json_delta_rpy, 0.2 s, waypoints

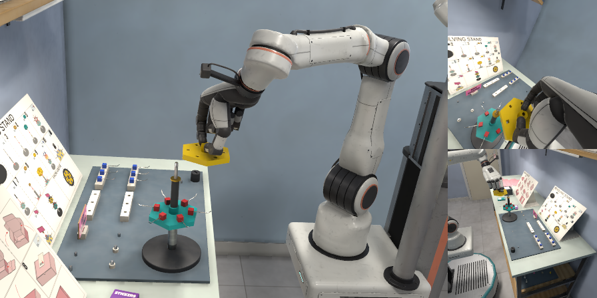R 469 123 285, 17 4 -98, 26 -97 0, 8, tips 24 45 154, 25 84 157, 9 64 89, -14 61 80, -31 59 72. Base. Camera 543 1111 721, -11 -91 -40, -99 8 9

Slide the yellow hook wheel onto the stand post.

{"arm": {"position": {"x": 1.3, "y": -0.1, "z": 0.5}, "rotation": {"roll": 0.1, "pitch": 0.1, "yaw": 0.1}, "grip": 0.00, "thumb": {"thumb_x": 1.0, "thumb_y": 10.2, "thumb_z": -3.9}, "index": {"index_x": 2.2, "index_y": -10.1, "index_z": -4.6}, "middle": {"middle_x": 0.0, "middle_y": 0.1, "middle_z": 0.0}, "ring": {"ring_x": -0.2, "ring_y": 0.4, "ring_z": -0.3}, "little": {"little_x": 0.6, "little_y": 0.0, "little_z": 0.0}}, "base": {"forward": 0.0, "left": 0.1, "turn_left": 0.0}}
